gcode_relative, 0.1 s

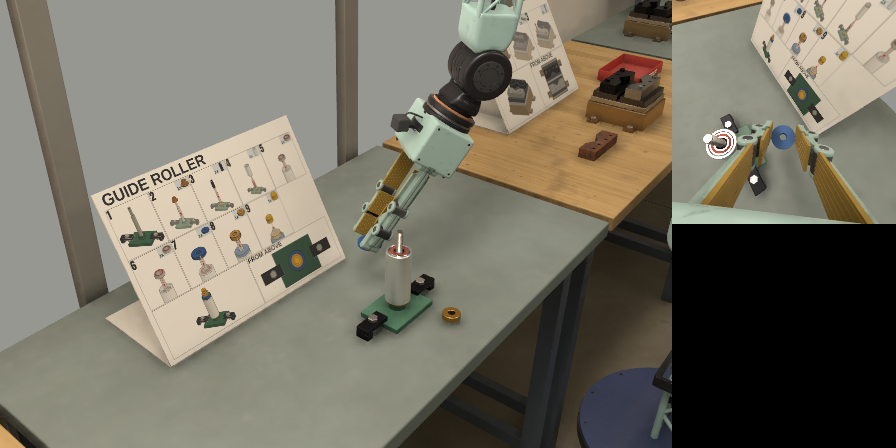R 642 -491 116, 41 -33 -85, -63 -78 0, 43. Camera 1548 197 816, -65 -56 -52, -64 77 -1

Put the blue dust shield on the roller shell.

G91 G1 X1.3 Y2.6 Z20.4 A0.0 B0.0 C0.0 S33.6
